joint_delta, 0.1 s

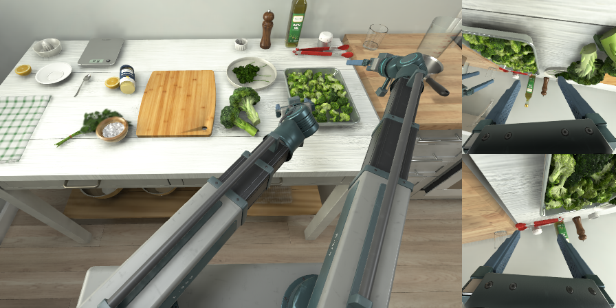R joints 32 151 151 46 -52 -39, 847 -501 129, 82 16 -54, 0 96 28, 80. L joints -42 73 51 -39 -44 68, 641 -213 130, 83 -14 -54, -1 96 -27, 80. Torso joints 670. Camera 34 -3 710, 58 -1 -82, -2 -100 0

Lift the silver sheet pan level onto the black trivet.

done
